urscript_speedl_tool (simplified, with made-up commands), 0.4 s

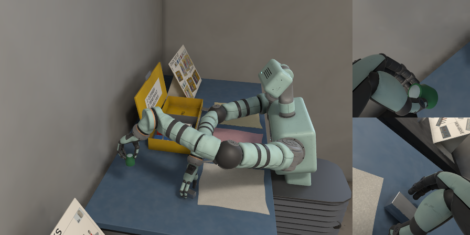R 73 922 1023, 0 100 0, -57 0 -82, 58, tips 13 4 105, 17 75 105, 4 75 106. L -165 734 1006, 0 100 0, 100 0 -9, 21, tips 13 -19 105, 18 -53 105, 4 -53 106. Base. Camera 946, 1 49 87, 100 -2 0

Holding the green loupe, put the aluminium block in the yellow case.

right: speedl(in_tool([0.000, -0.001, 0.004, 0.00, 0.00, 0.00]), a=5)
right: rq_move(98)
right: set_thumb([0.000, 0.009, 0.000])
right: set_index([0.000, -0.017, 0.000])
right: set_middle([0.000, -0.012, 0.000])
left: speedl(in_tool([0.000, 0.000, 0.000, 0.00, 0.00, 0.00]), a=5)
left: rq_move(234)
left: set_thumb([0.000, 0.000, 0.000])
left: set_index([0.000, 0.000, 0.000])
left: set_middle([0.000, 0.000, 0.000])
set_base([0.000, 0.000, 0.000])
